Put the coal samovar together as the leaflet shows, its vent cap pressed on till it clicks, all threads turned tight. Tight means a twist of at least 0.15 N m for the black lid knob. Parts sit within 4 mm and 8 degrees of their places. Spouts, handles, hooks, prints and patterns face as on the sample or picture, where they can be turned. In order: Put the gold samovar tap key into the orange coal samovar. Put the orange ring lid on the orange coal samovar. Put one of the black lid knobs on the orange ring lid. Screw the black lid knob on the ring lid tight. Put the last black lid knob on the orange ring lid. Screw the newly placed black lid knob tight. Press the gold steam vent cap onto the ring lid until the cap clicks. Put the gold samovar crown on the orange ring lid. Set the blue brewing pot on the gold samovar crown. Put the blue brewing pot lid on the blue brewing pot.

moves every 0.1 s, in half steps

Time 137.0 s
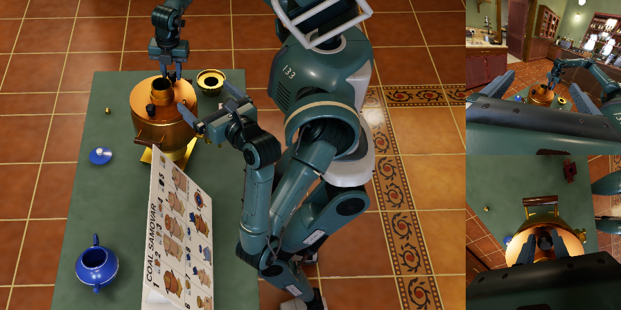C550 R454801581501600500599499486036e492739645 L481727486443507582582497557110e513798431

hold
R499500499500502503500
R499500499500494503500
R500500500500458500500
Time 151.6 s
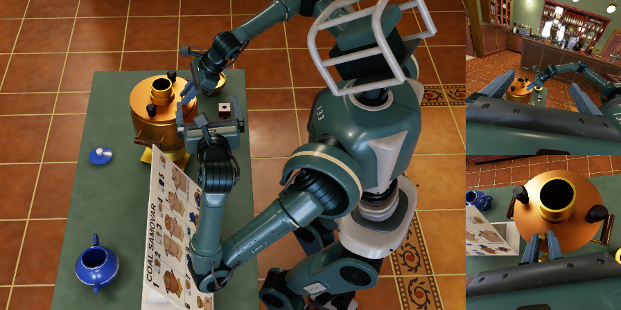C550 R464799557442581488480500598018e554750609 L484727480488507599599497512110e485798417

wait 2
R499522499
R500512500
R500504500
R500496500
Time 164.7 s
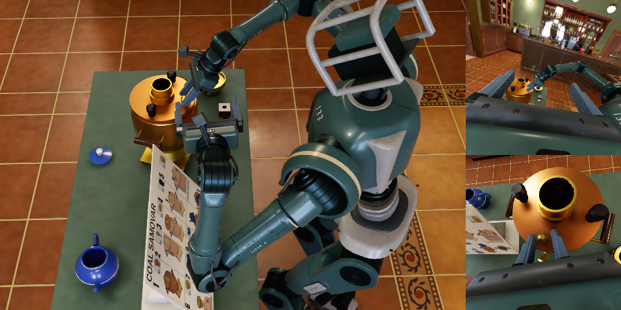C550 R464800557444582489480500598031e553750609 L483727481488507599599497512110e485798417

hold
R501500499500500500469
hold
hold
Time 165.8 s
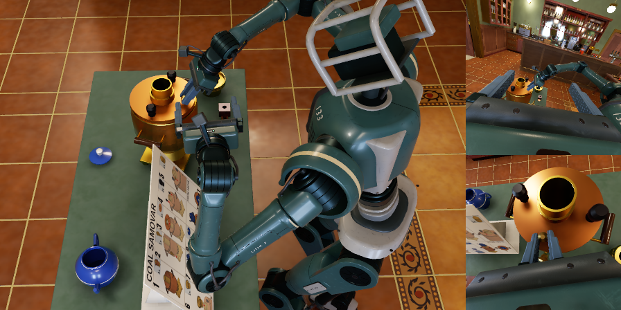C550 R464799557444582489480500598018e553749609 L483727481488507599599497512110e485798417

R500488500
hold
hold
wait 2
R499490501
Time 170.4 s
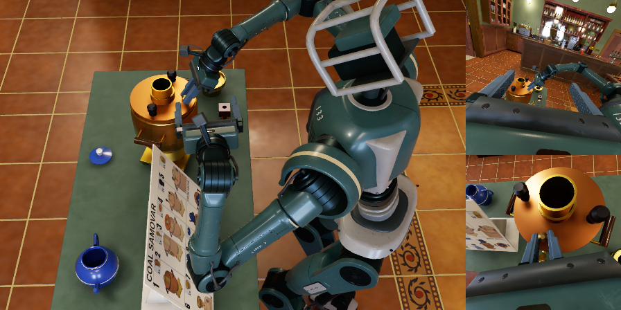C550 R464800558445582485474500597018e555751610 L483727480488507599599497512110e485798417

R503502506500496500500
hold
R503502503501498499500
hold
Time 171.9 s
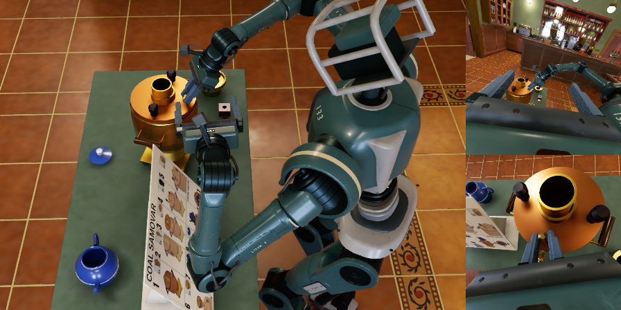C550 R465800558445582485473500596018e555750610 L483727480488507599599497512110e485798417

R500496500499500501509e500498500
R500496500e500500500
Re499500499
hold
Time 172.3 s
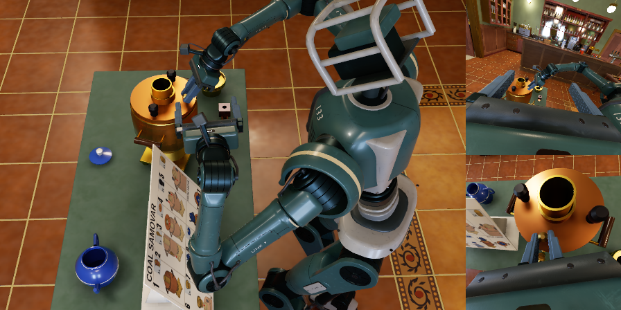C550 R465799558445582484473500596018e556750611 L483727481488507599599497512110e486798417

hold
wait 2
R500484500500500500490
R500468500
R500456500
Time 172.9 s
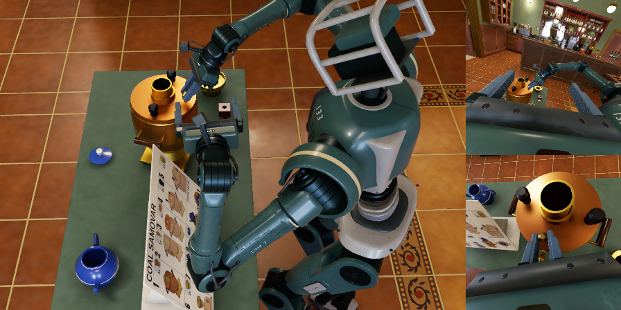C550 R465796558445582484472500596018e556749610 L483727481488507599599497512110e485798417

R500456500
R500464500
R500478500
R500490500
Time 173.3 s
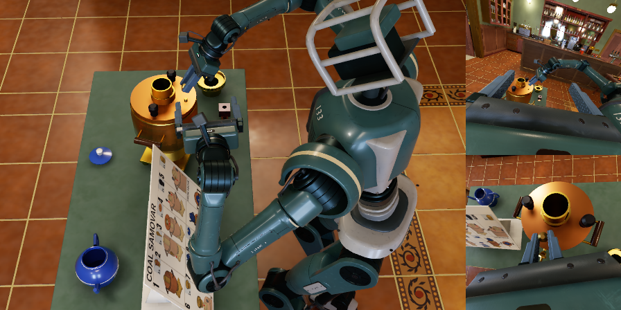C550 R465789558445582484473500596018e556746610 L483727480488507599599497512110e486798417

hold
hold
hold
R500510500
R500522500
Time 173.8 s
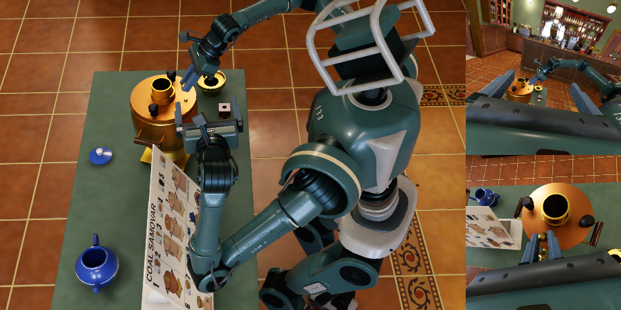C550 R465789558445582484472500596018e556746610 L483727480488507599599497512110e486798417

R500538500
R500542500
R500536500
R500526500
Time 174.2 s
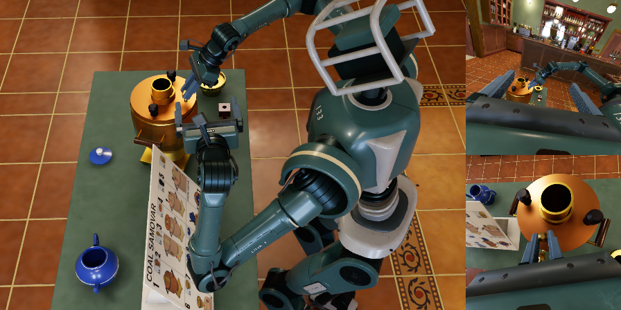C550 R465796558445582484472500596018e556750610 L483727481488507599599497512110e486798417

R500520500
R500514500
hold
R500502500500500500510
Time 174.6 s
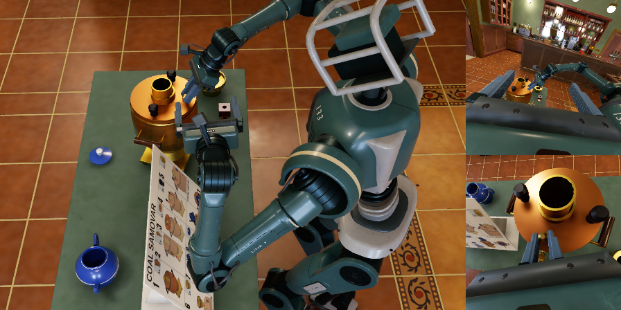C550 R465800558445582484473500596018e556751611 L483727481488507599599497512110e486798417

R500500500500500500507
hold
hold
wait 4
R500500500500500500475
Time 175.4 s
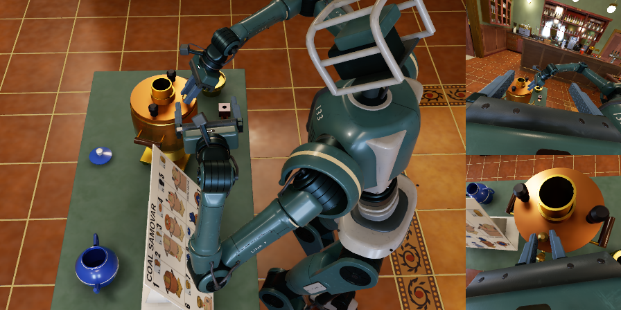C550 R465800558445582484473500596025e556751611 L483727481488507599599497512110e486798417

hold
hold
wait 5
R500502500
R500506500
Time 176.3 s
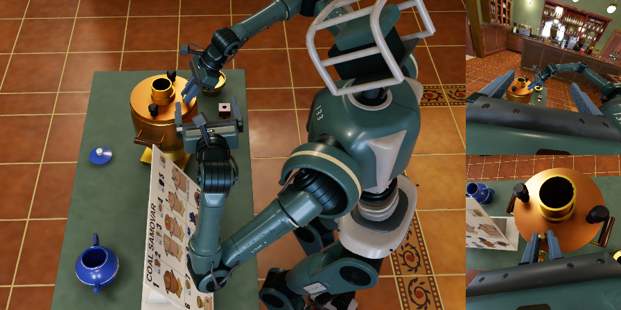C550 R465800558445582484473500596018e556751611 L483727481488507599599497512110e486798417

R500510500e499498499
R500514500
R500518500
R500522500
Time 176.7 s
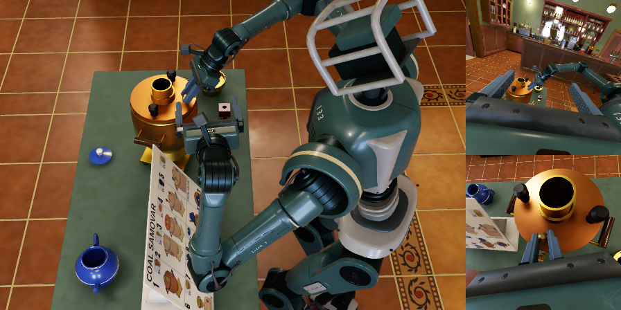C550 R465800558444581484473500596018e556751611 L484727480488507599599497512110e486798417

R499526499
R499530499
R497534500
R497538500
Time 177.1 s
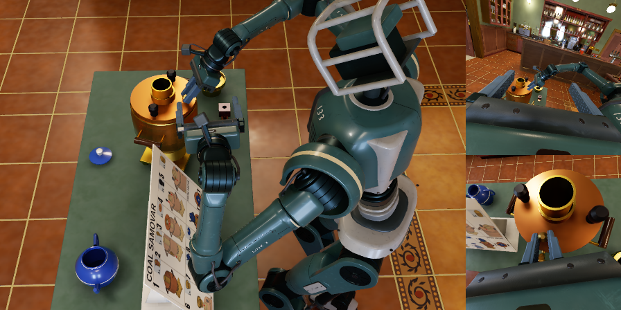C550 R465800558443581484472499596018e556751611 L484727480488507599599497512110e486798417

R497540500
hold
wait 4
R499530499
R499520499
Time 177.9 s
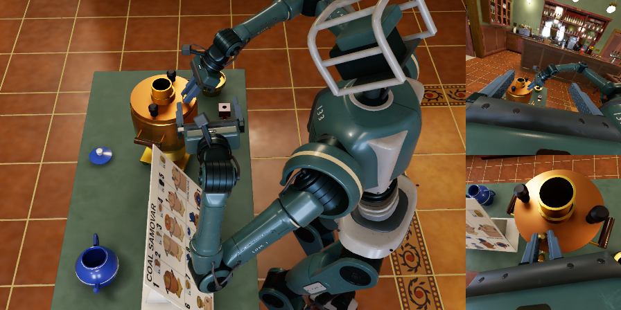C550 R465800558443581484473499596018e556751611 L484727480488507599599497512110e486798417

R500510500
R500502500
R500498500
R500494500
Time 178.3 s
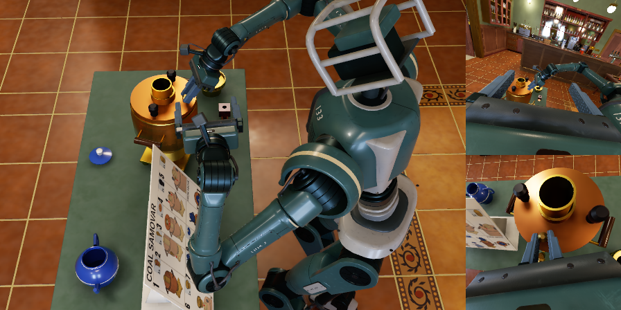C550 R465799558445582484473500596018e556751611 L483727480488507599599497512110e485798417

R500492500
R500492500
hold
R500498500
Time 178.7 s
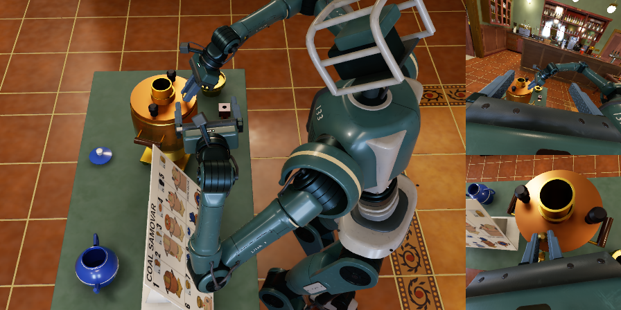C550 R465798558445582484473500596018e556750611 L483727481488507599599497512110e485798417

hold
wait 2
R500490500
R500478500
R500468500
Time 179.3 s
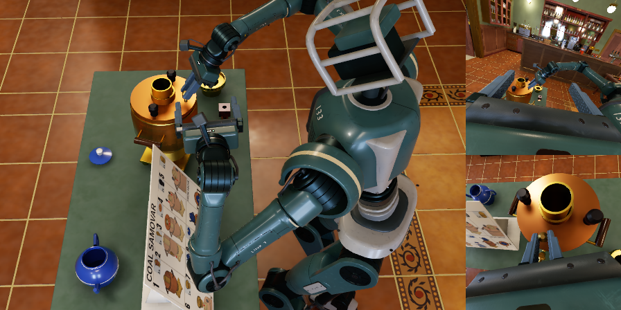C550 R465795558445582484472500596018e556749611 L483727481488507599599497512110e485798417

R500470500
R500476500
R500484500
hold
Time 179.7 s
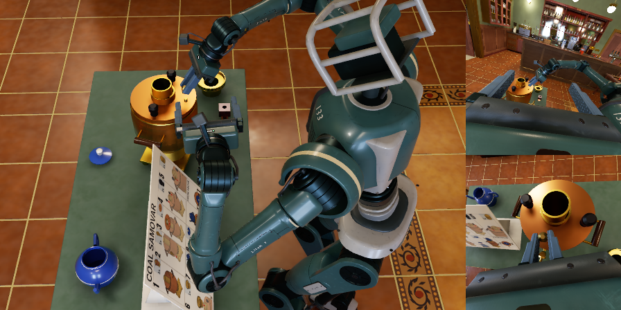C550 R465791558445582484473500596018e556747610 L483727481488507599599497512110e485798417

hold
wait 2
R500510500
R500520500
R500530500
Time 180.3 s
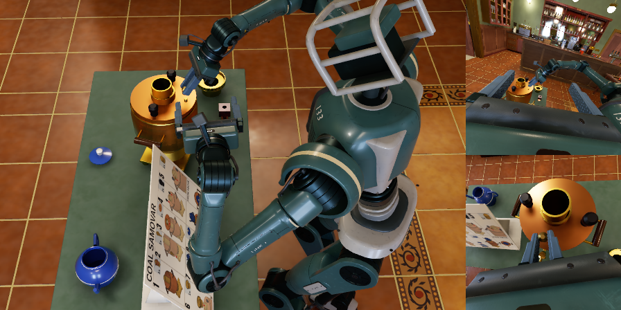C550 R465793558445582484472500596018e556748610 L483727480488507599599497512110e486798417

R500532500
R500528500e500502500
R500520500e500500500
R500512500
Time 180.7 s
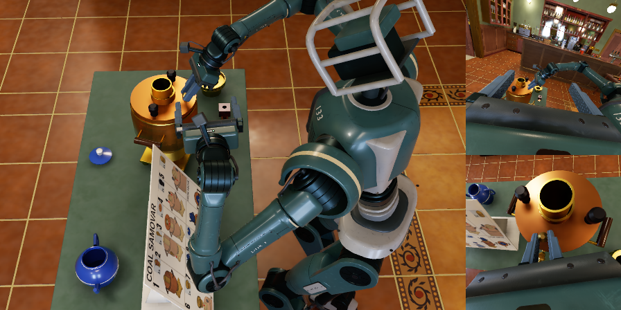C550 R465798558445582484473500596018e556749610 L483727481488507599599497512110e485798417

R500512500
R500512500
R500508500501500499500
R500510500
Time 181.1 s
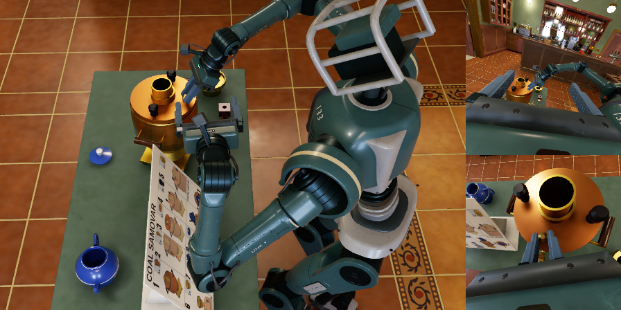C550 R465800558445582484473500596018e556750610 L483727480488507599599497512110e486798417

R500512500
R500512500500500497500
hold
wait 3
R500518500
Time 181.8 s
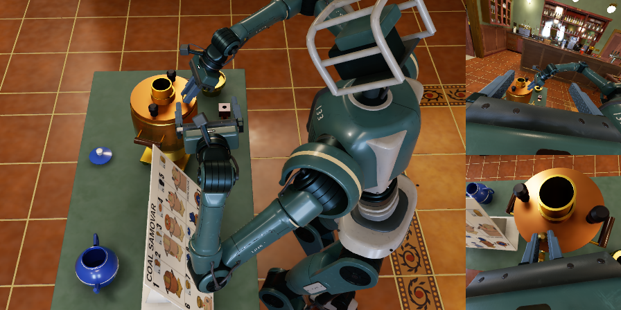C550 R465800558445582485473500596018e555750610 L484727480488507599599497512110e486798417

R500522500501500496500
R500528500
R499532499501500493500
R497536500
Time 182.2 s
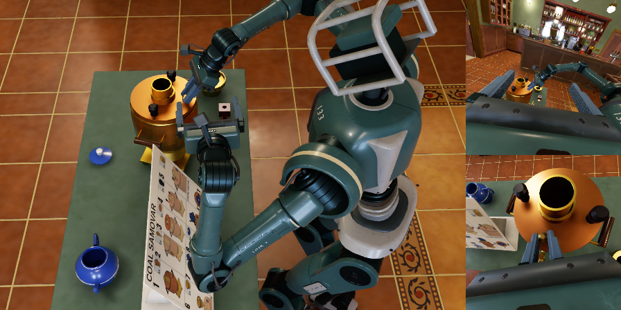C550 R465800558445582485473499596018e555750610 L484727480488507599599497512110e486798417

R497540500
R497544500503500491500
R497546500501500490500
R497548500
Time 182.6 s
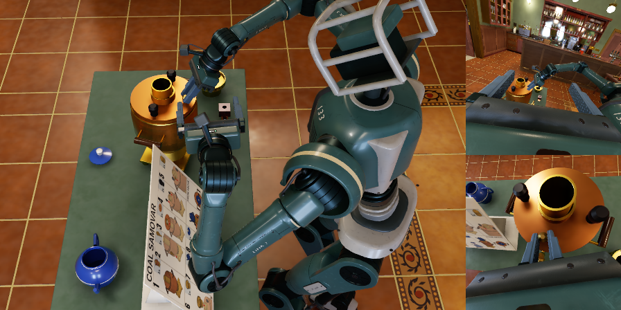C550 R465800558445582485473499596018e555750610 L484727480488507599599497512110e486798417

R497550500
hold
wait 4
R497538500501500493500
R500526500501500496500
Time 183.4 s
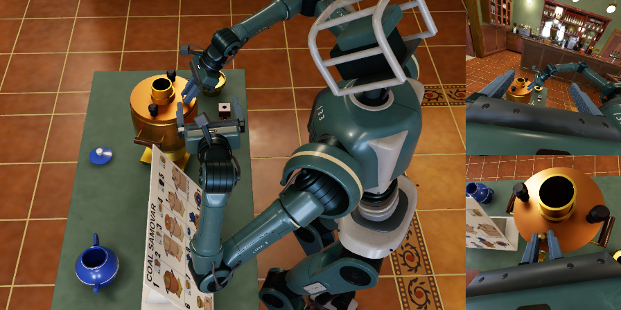C550 R465800558445582485473500596018e555751610 L484727480488507599599497512110e486798417

R500514500500500497500
R500502500499500499500
R500498500
R500494500
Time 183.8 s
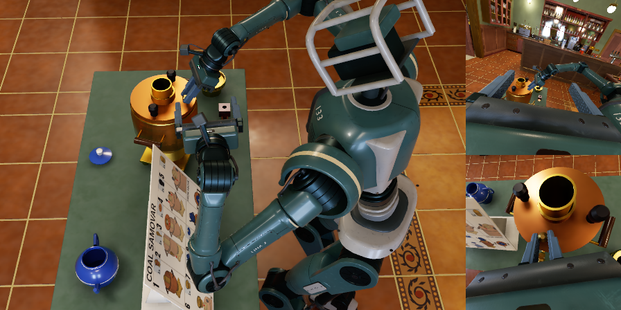C550 R465800558445582484473500596018e556751611 L483727480488507599599497512110e485798417

R500490500500500500500
R500490500
hold
hold
